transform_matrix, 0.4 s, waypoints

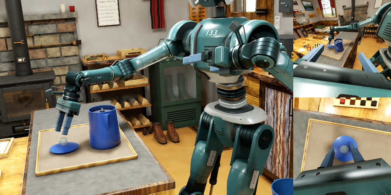R 675 -183 92, 40 8 -91, 19 -98 0, 50. L 349 291 360, 23 -95 -21, -93 -16 -32, 110. Base. Camera 956 1094 525, -45 -86 -25, -88 48 -7
right matrix: 0.896 0.190 0.402 0.675 0.173 -0.982 0.078 -0.183 0.410 -0.001 -0.912 0.092; gripper: 0.050
left matrix: -0.269 -0.935 0.233 0.349 -0.268 -0.160 -0.950 0.291 0.925 -0.318 -0.207 0.360; gripper: 0.110
base: 0.000 0.000 0.000

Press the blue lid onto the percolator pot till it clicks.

right matrix: 0.897 0.186 0.401 0.676 0.168 -0.983 0.080 -0.185 0.409 -0.004 -0.913 0.080
